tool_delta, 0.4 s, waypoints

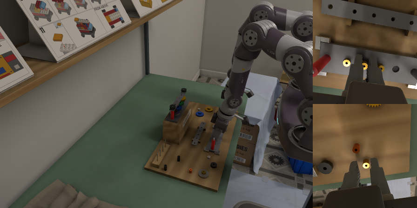R 362 737 1070, 0 100 0, 39 0 92, 21. L 260 746 885, -19 98 8, 39 0 92, 11. Base. Camera 789, 0 54 84, 100 1 0

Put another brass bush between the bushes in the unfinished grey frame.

R500500500 L499500502501500500515 B500500500
